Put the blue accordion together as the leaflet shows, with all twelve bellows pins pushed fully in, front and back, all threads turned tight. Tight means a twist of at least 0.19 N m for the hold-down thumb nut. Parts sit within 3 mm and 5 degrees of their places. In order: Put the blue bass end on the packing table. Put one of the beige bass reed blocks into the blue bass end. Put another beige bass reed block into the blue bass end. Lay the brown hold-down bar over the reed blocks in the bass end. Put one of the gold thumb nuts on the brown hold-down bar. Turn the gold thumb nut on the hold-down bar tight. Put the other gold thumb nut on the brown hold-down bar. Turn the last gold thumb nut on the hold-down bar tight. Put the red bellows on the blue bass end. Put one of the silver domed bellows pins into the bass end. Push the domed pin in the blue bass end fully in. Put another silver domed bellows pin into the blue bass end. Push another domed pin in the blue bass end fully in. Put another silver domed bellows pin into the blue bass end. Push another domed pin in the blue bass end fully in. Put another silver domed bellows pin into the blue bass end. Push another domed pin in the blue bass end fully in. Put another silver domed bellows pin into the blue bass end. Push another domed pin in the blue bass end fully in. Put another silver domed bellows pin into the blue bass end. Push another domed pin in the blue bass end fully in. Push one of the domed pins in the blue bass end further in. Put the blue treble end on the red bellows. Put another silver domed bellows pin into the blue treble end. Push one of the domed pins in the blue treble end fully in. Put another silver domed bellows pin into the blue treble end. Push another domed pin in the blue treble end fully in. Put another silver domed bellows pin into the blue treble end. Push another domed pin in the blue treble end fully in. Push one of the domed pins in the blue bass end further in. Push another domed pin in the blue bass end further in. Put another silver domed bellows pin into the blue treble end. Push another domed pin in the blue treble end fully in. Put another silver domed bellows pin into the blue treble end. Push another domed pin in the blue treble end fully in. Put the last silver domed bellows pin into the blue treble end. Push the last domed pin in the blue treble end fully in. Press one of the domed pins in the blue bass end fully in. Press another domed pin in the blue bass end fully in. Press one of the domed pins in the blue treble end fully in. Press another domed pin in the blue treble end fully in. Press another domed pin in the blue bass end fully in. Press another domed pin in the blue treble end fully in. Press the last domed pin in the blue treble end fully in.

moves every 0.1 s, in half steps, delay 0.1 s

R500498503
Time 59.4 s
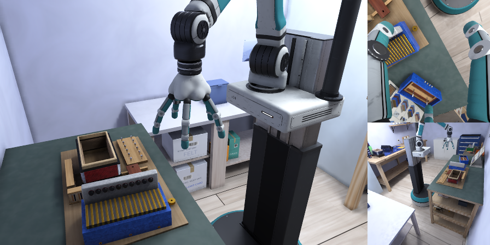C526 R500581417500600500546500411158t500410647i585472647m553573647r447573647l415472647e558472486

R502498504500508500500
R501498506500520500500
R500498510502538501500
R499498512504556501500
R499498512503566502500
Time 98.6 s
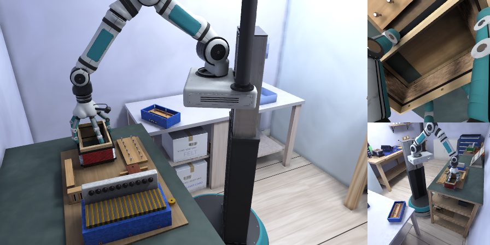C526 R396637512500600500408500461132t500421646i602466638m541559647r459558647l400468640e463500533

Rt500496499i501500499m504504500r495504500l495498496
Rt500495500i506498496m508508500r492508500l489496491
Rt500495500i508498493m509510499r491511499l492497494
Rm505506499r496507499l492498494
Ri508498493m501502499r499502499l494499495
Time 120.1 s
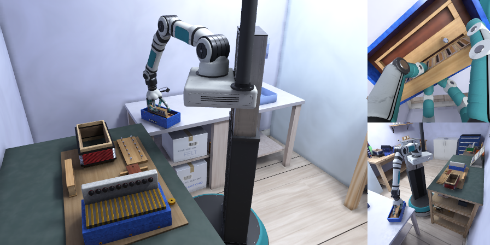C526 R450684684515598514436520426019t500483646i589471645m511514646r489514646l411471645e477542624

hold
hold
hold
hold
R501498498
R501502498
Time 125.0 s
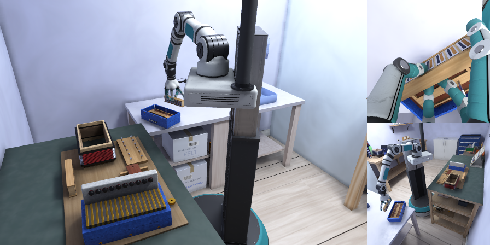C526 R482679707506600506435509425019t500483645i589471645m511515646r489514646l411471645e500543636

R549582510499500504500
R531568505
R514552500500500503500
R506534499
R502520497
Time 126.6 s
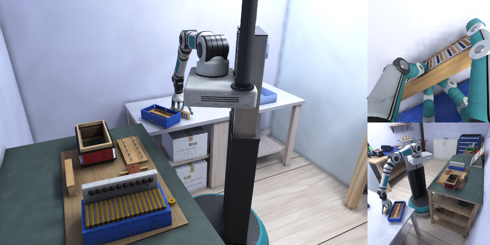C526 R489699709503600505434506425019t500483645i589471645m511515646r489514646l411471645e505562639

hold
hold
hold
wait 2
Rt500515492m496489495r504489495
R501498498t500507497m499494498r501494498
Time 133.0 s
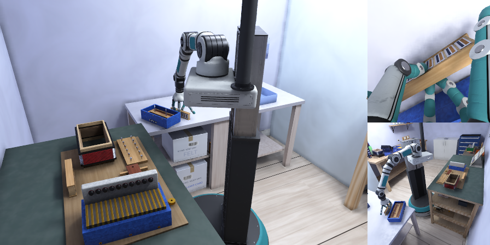C526 R490699709500600500432500426018t500483647i603467638m509515646r492515646l395466635e507564639

Ri498500501l506502504
Rm496487493r504486492l506502504
R501492498l506502504
R501484498i497501502l506502504
R498468499i496502502r503486493l506502503
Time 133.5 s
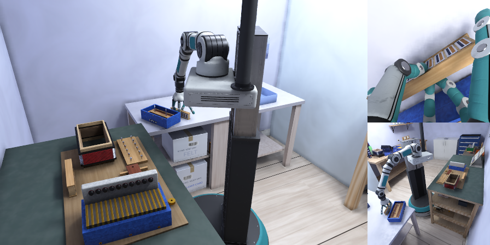C526 R490698709500600500432500426017t500483647i599467640m509515646r492515646l404469642e507563639

R491450499m497487493l506502503
R478426497501500498500i497501502l505502503
R460406491503500495500i496501502r503485493
R442396481505498493500
R432396469505498493500
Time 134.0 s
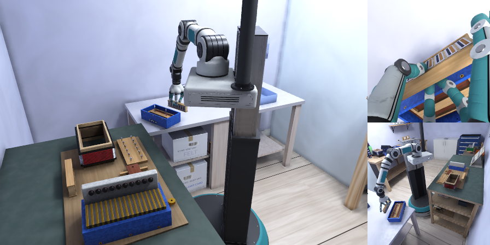C526 R483681708502600502432503426017t500483647i594470643m509515646r491515646l410471645e504549638

R421408456507498493500i498501501m498486494r502485493
R413426443509498491500i497501501
R408458430509498494500
R408492422510496497500
R422524430508496499500
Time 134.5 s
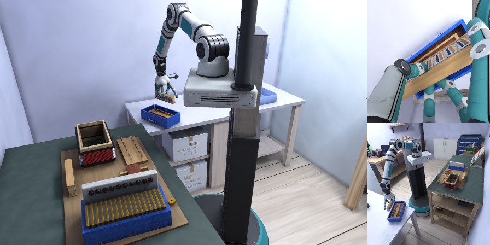C526 R461663695508599510434513426017t500483647i589471645m509514646r491514646l411471645e490528627

R445544446506496499500
R470556466m499486494r501485493
R487558484
R498548496
R502534497
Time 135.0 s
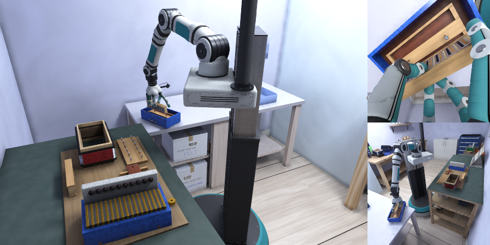C526 R450677685509599513436516425018t500483647i589471645m509514646r491514646l411471645e480534624

R502518497m500486494
hold
hold
hold
R501500498m500486493r500485493
R501504498502500501500
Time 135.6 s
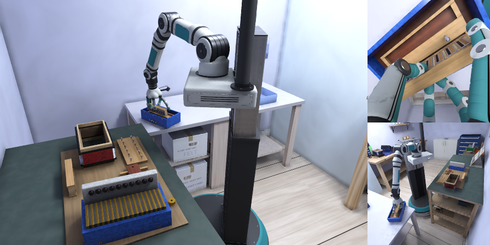C526 R450681685509599513436516425018t500483647i589471645m509514646r491514646l411471645e479538625

R501508498503500500500
R501508498t500518489m501486494
R501508498503502500500
R501506498
R501508498m502486495r499485494
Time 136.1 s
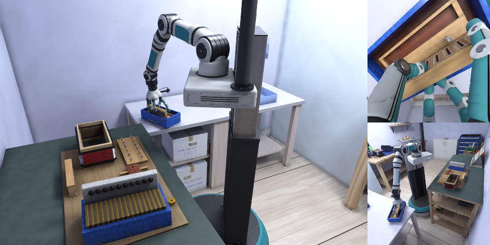C526 R450683685509598515436517425017t500482647i589471645m509514646r491514646l411471645e479540625

R501506498
R502506497
R501502496
R501500491
R501498491497500500500
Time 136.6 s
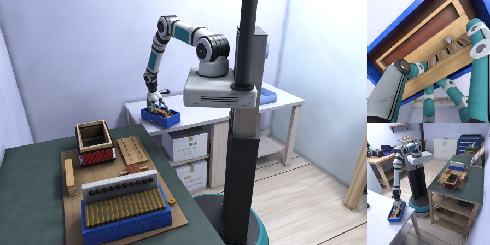C526 R450686685509598515436518426017t500482647i589471645m510513646r491513646l411471645e478542625

R504498498491500506500
R507500505487500508500t500519489r498485494
R507502507486500510500
R505502506487500508500
R503502507490500507500
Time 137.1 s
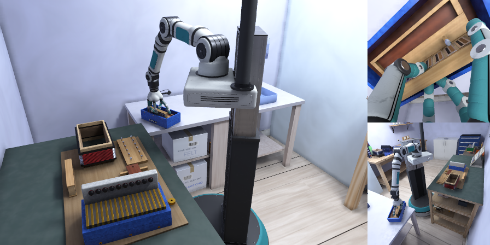C526 R451687685504600506435507424018t500482647i589471645m510513646r491513646l411471645e482545628

R501502506494498505500
R500502503m502487494r497486494
R500502500500500500500
hold
hold
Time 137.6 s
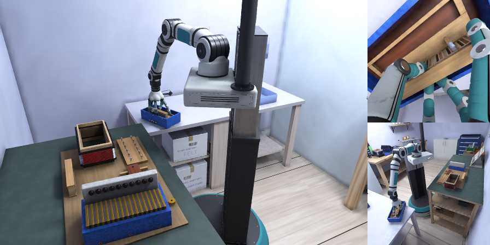C526 R451688685501600501435502424018t500482647i589471645m510513646r491513646l411471645e483547629

R501496498
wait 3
R501496498
Rt500520488m503487495r496486495
hold
hold
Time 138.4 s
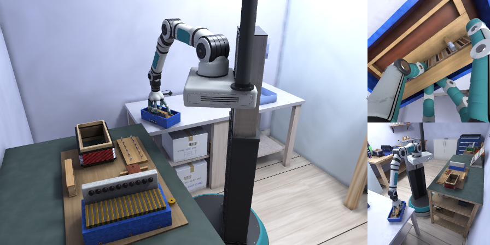C526 R451688685501600502435502424018t500482647i589471645m510513646r490513646l411471645e483546629

hold
R501498498t500511494m500494498r500493498
Rt500501500m500499500r500499500
Rt500499500m501500500r499500500
Rm501500500r499500500
Rt500499499m501500499r499500499
Rm501501499r498501499
Rt500496499m504503499r496503499
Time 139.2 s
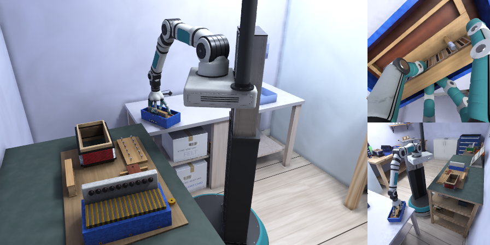C526 R451688685501600502435502424022t500480647i589471645m511515646r490515646l411471645e483546629

Rt500495499i511496494m505505500r495505500l488496493
Rt500496500i516495491l485495491
Rt500499500i517494489m501502501r499502501l485495491
R501492498i512496491l488496491
R501484498i509497492l490497492
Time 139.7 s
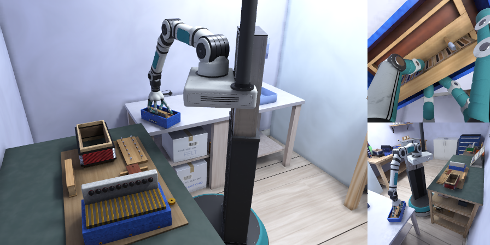C526 R451688685501600502435502424033t500475647i603467638m515520646r485520646l398467638e483546629

R500476500i506498495l495498496
R501472498i504499496l494498494
R501476498l497499497
R501486498i501500499
hold
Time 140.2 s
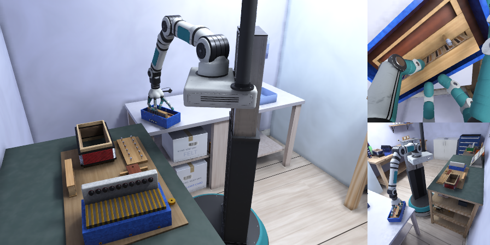C526 R450683686501600502435502424032t500476647i612464630m514519646r486519647l388464630e483542628

hold
R496484492500498500500t500499500m501501500r499501500
R486466482500494500500t500495500m503504500r497504500
R466440461500486500500
R448422441500478500500
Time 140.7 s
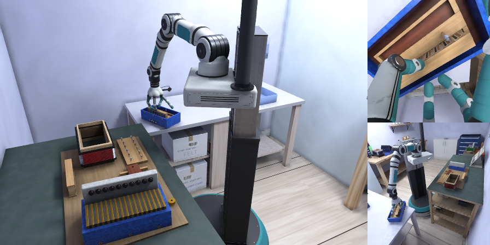C526 R448678683501600502438502422037t500473647i613464629m516521646r485521647l388464629e482535625

R441412424500472500500
R442414412498468499500
R445416405497466500500
R447418399497466500500
R450422394500466500500
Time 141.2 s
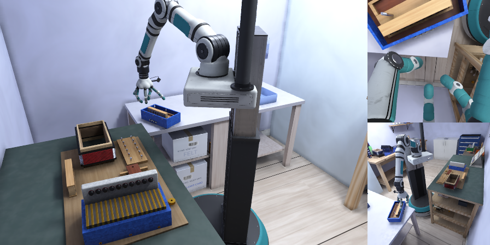C526 R432656662501600502462502408042t500471647i613464629m517523646r483523647l388464629e476513609

R456426390500464500500
R461430386497462500500
R465434384497460500500
R468438379498460499500
R470442376498460499500
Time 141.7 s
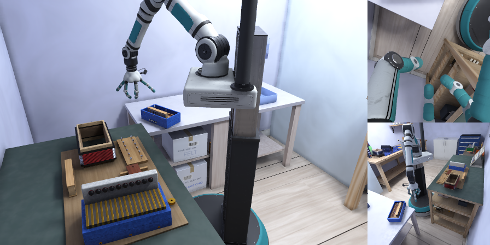C526 R421637632500600502495502400042t500471647i613464629m517523646r483523647l388464629e475496589

R473446375498456499500
R477450373497454500500
R477456371497454500500
R477460371498452499500
R475466369498450499500
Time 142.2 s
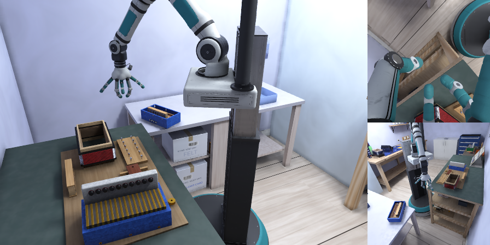C526 R414625601500600502531502405042t500471647i613464629m517523646r483523647l388464629e478487574

R475470369497450500500
R473476368497450500500
R473478368498450499500
R472484367498450499500
R469488368497450500500
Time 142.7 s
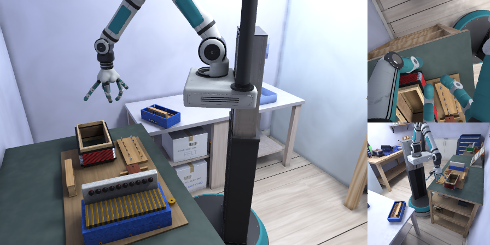C526 R406617563500600502574501433042t500471647i613464629m517523646r483523647l388464629e479484555

R471494369497452500500
R471498369498454499500
R472502367498454499500
R475508367497456500500
R477512366497458500500
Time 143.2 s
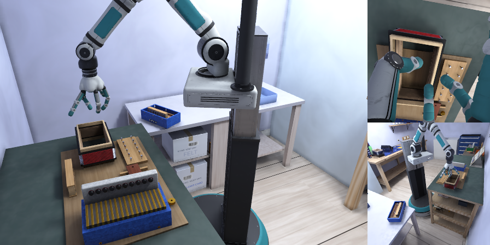C526 R398617530500600502594500467042t500471647i613464629m517523646r483523647l388464629e474488543

R482516367497458500500
R486520368497460500500
R491524368497462500500
R495528369497464500500
R502532369497464500500
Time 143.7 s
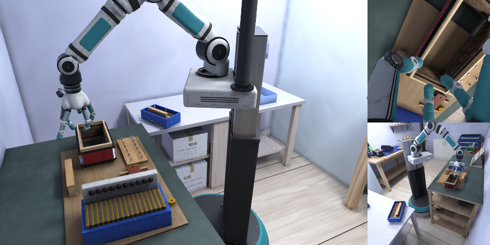C526 R392623490500600501600500508042t500471647i613464629m517523646r483523647l388464629e466501523

R508536371497466500500
R513542374497468500500
R516550394499472502500
R517556421499478502500
R511550456497488500500
